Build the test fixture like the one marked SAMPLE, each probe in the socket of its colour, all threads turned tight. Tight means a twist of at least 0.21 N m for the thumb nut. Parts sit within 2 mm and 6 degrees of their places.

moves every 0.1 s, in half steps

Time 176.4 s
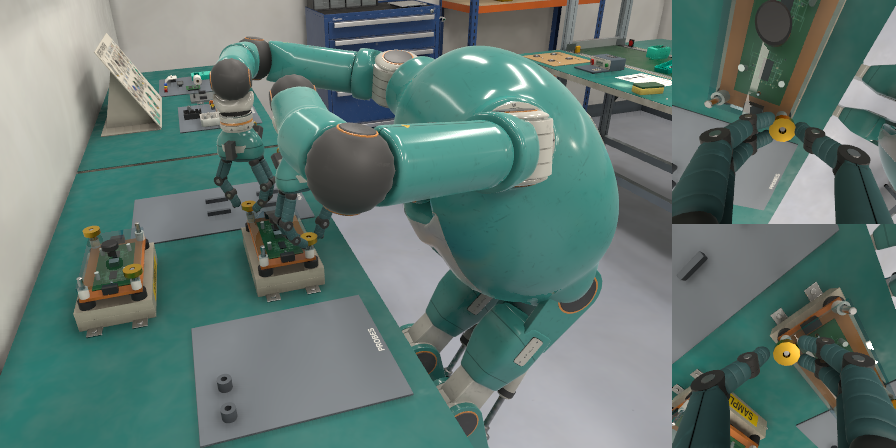C527 R452612492500600500598500481031t500476645i512523647m488523647e450559567 L482611457501600500588499547021t500519646i512482646m488481647e501554384

R500500498500390502500e500504496 L502500494502610500500e496510498
R502500498500390502500 L502500494500608500500
R502498498500390500500 L500500494500610502500
R502500498500390500500 L500500494502610500500
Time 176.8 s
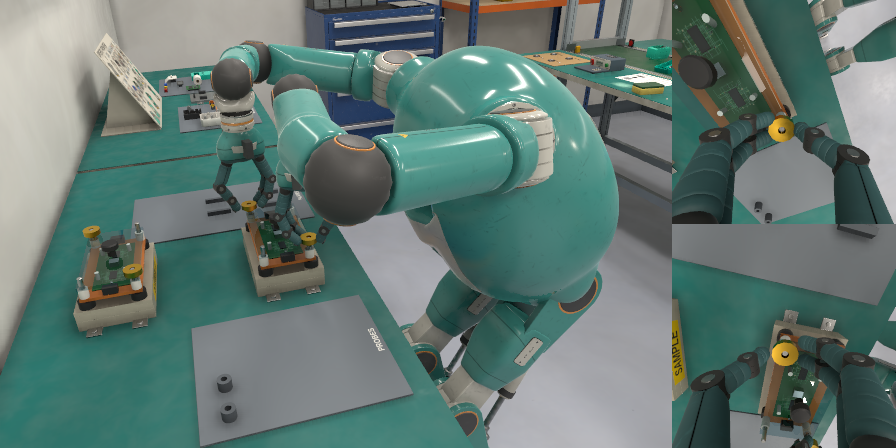C527 R452612492500600500581500559031t500476645i512523647m488523647e450561566 L482611457501600499595499468021t500519646i512482646m488481647e500558384

R500502498500390500500t500504500i500495500m500495500 L500500494500610500500t500494498i500503499m500505499e498506502
R502502498500388500500 L498500496500610502500t500501500i500501500m500501500
R502500500500414502500t500504500i500495500m500495500e500500498 L498500496500584502500t500502500i500499500m500499500
R500500500500458502500t500504500i500495500m500499500 L498500496500542500500t500503500i500498500m500498500
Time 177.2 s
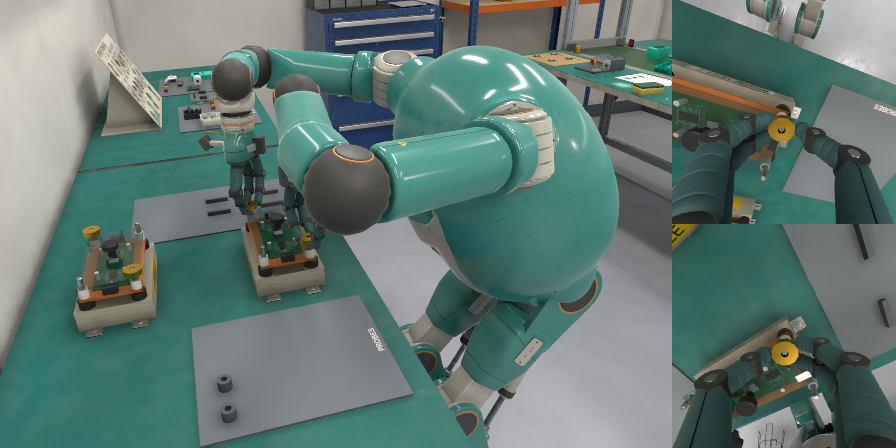C527 R452612491500600500518500598024t500479645i512519647m488519647e450563566 L482611456500600498547499412024t500520646i512480647m488479647e500560384

Rt500499500i500495500m500501500 Lt500503500i500497500m500496500
Rt500499500i500498500 Lt500503500
Rt500504499i500498499m500495499 Li500498500m500498500
Rt500509498i500495498m500493498
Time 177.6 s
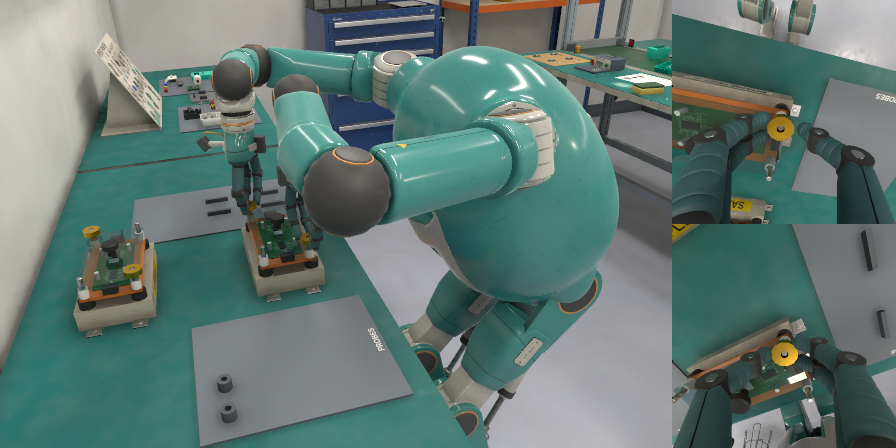C527 R452612491500600500513500599022t500479646i512517647m488519647e450562566 L482611456500600498543498410030t500524646i512477647m488476647e500560384

R500500500500508500500t500506498i500496498m500495498 L500500500500492500500t500501500i500500499
R500500500500546500500t500506498i500496498m500495498 L500500500500454500500m500501500
R500500500500586500500t500507498i500495498m500494498 L502500502498414500500
R500500500500606498500m500493498e502490500 L502500502498394498500e500484502
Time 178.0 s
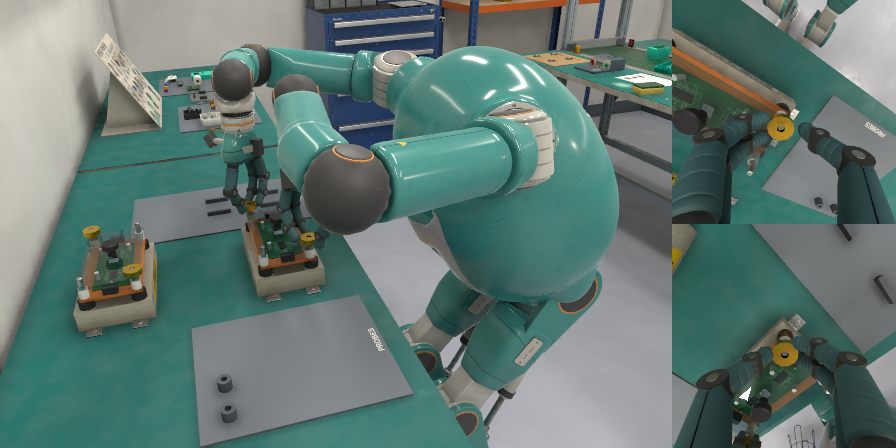C527 R452612491500600500554500584021t500480645i512517646m488519646e450562566 L482611456500600498577498436031t500524646i512477646m488477647e500559384

R498500500500610498500 L500500502500390498500i500499501
R498500500500610500500t500508497 L500498500498392500500
R498500502500612500500i500494498m500492498 L500500502498390500500e504484498
R498500502500610500500t500508497i500493498m500491498 L500500502498390498500
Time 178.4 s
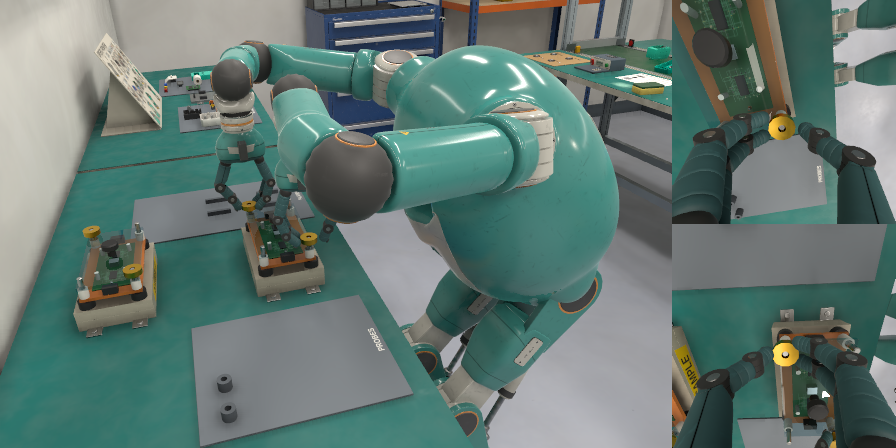C527 R452612492500600500598500517020t500481645i512517646m488520647e450561567 L482611456501600499599499513031t500524646i512476647m488477647e500556384

R500498500500610500500t500509497i500492498m500490497e502486502 L500500500500390498500
R500498500500610500500 L498500500500392500500
R498500502500610500500i500492497 L498500500498392500500
R498500502500610500500e502488504 L500500502498390498500e506482498
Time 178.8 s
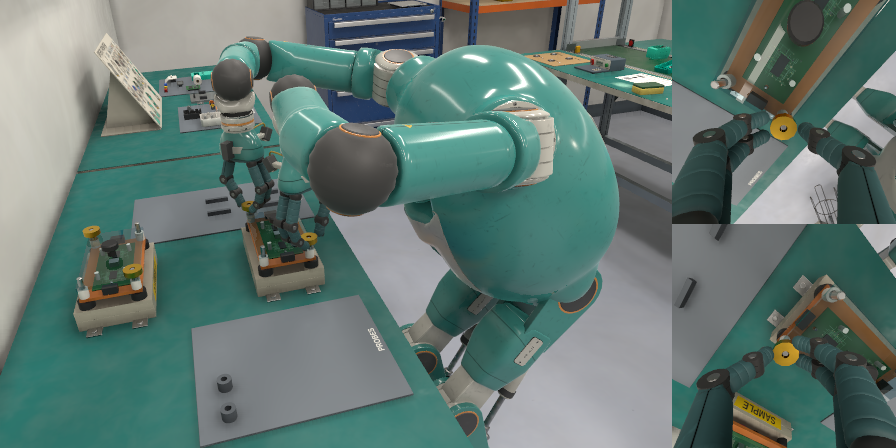C527 R452612492500600500580500440020t500481645i512517646m488520647e450559567 L482611456501600501559499581031t500524646i512476647m488477647e501554383

R498500502500612500500 L500500502498390498500
R498500502500612500500 L498500500498390498500
R498500502500610500500e502488502 L496500500498390498500
R498500502500610500500 L498500500498390500500e506482500
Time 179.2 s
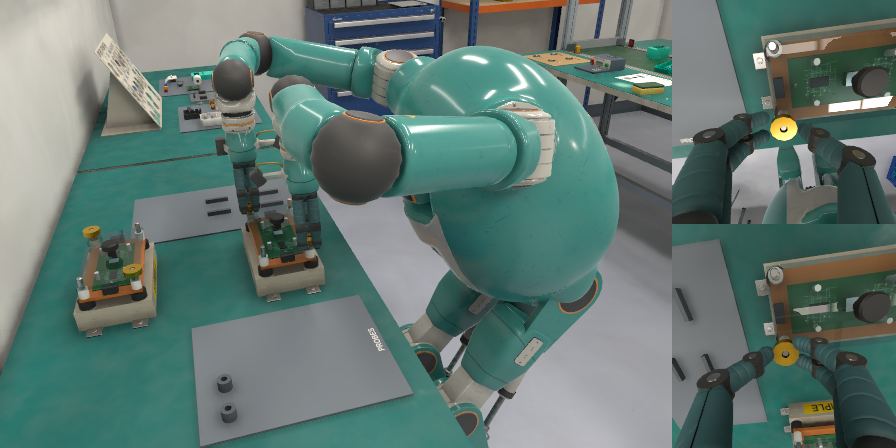C527 R453612492500600500509500400020t500481645i512517646m488520647e451556567 L481611457501600502480499598031t500524646i512476647m488477647e502550383

R500498502500610500500 L498500500498392500500
R500500502500610500500 L498498500498392498500
R498500502500612500500 L498500498500390498500e506482504
R498498502500610500500e504484500 L500500498498390500500
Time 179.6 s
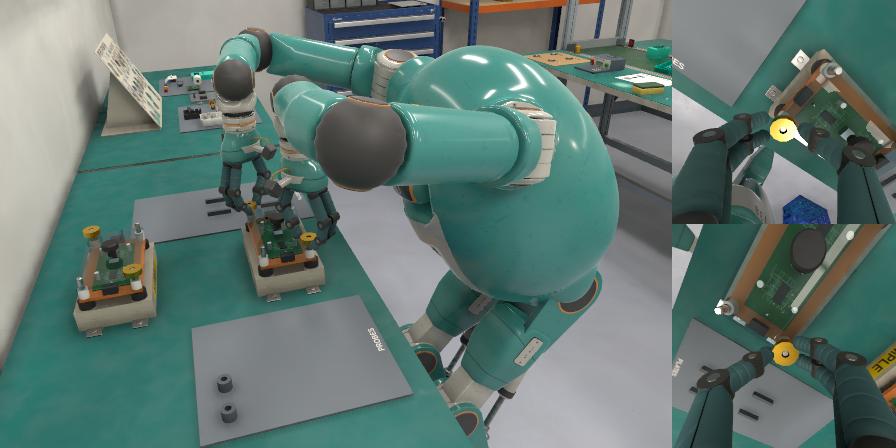C527 R453612492500600500433500426020t500481645i512517646m488519647e451554567 L481611456499600502415498552031t500524646i512476647m488477647e504546383

R500498502500612500500 L500500500498390498500
R498500502500612500500 L500500500498390498500
R498500502500610498500 L500500500498390498500e504480504
R500500502500612498500 L502500500498390498500
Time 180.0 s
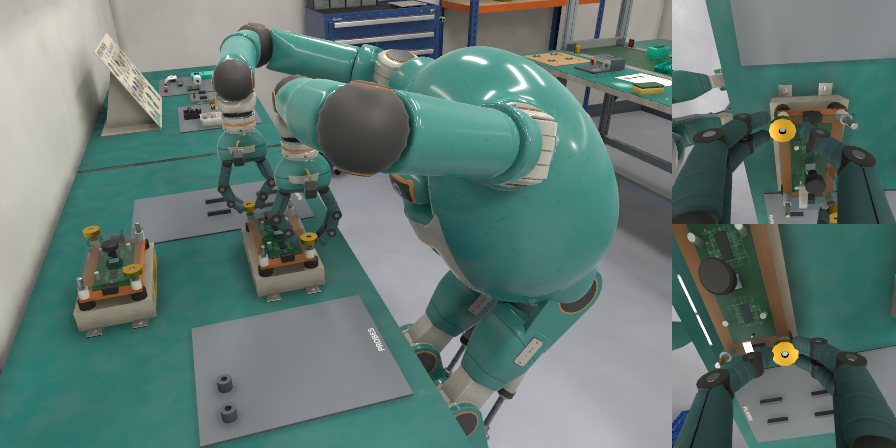C527 R453612491500600500400500499020t500481645i512517646m488519647e452552567 L481611456498600500404499473031t500524646i512476647m488477647e505543384

R500500502500612500500e504484500 L500498500498390498500
R500500500500610500500 L500500500498392498500
R500498500500610500500t500507498i500495499m500493498 L502500500498390500500t500495500i500505500m500505500
R500500502500610498500t500503499i500498499m500498499e504484498 L502500500498390500500t500494500i500506500m500506500e504480506
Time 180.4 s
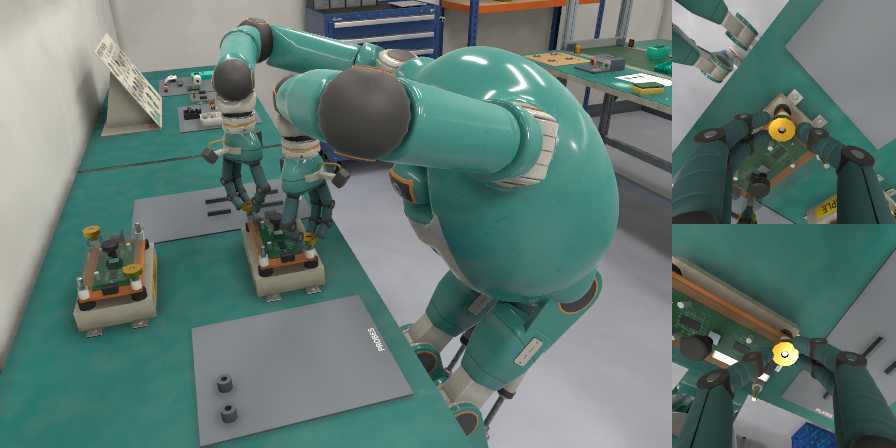C527 R452612491500600500432500573021t500480645i512517646m488519647e452549567 L481611456498600499454498411027t500522646i512478647m488479647e505539385

R500500500500604498500t500499500i500501500m500501500 L502500500498398498500t500494500i500506500m500506500
R500500500500566500500t500498500i500502500m500502500 L500500500500436498500i500506500m500501500
Rt500497500i500504500m500503500 L500500500500476500500t500496498i500502499m500505498
Rt500497500m500503500 Lt500492497i500504498m500509497
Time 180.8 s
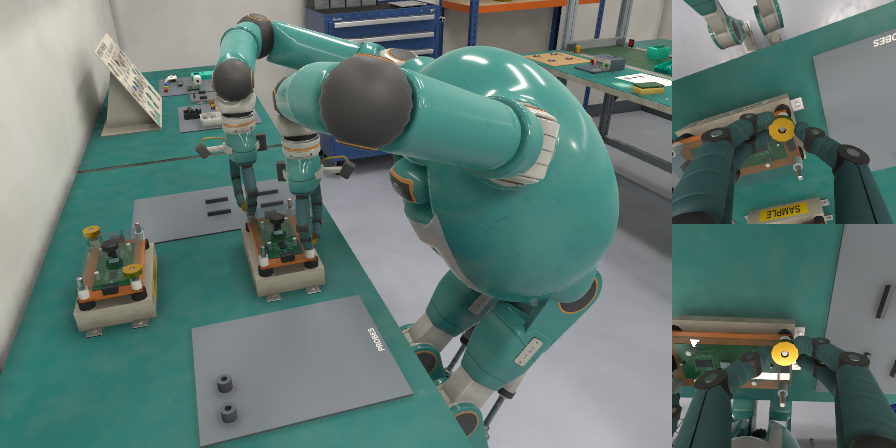C527 R452612491500600500465500594026t500477646i512520646m488522647e453547566 L482611456499600498492498400022t500519646i512482647m488479647e505537386

Lt500492497
R500498500500492500500i500503500 L500500500500508500500i500505498m500509497
R500498500500454500500 L498498500502546500500
R500500502500414500500 L498498498502586502500e500514494
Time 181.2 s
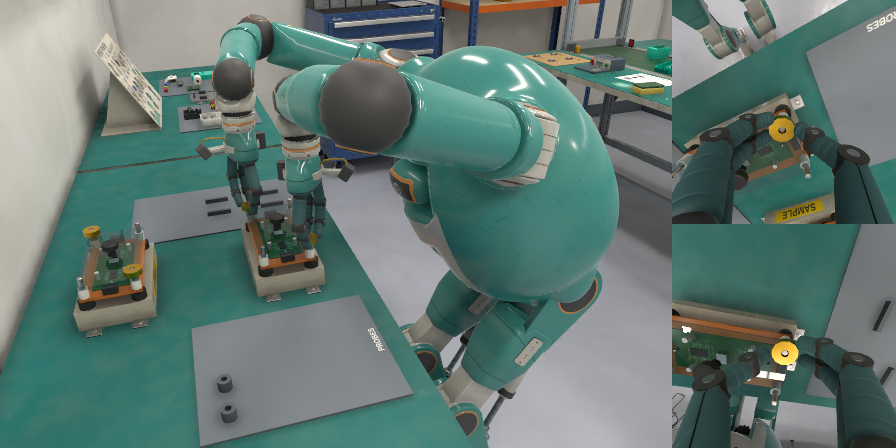C527 R452612491500600500444500583030t500476646i512523646m488523647e453547566 L481611456499600499469499405021t500519646i512482646m488480647e505538386

R502502502500394500500 L498500500502606502500
R502502502500390500500e498508500 L498500500502610502500e498514496
R500500500500390502500 L498500500502610502500
R500500502500390502500 L500498502502610502500
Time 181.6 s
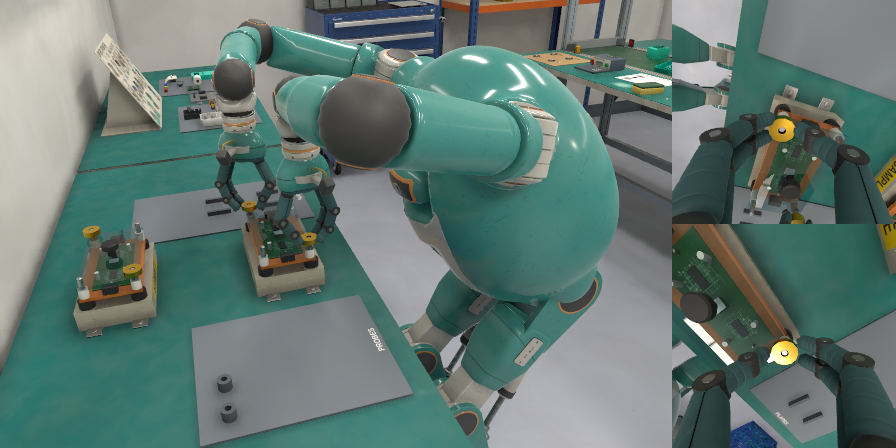C527 R453612492500600499401500516030t500476646i512523646m488523647e452550567 L481611456498600501409498458021t500519646i512482646m488480647e505541384

R500500502500390500500 L500498502500610502500e496516496
R500500502500388500500 L500500502500610502500
R500500502500390500500e498508500 L500500502502610502500e498514496
R500500502502390502500 L502498502502610500500
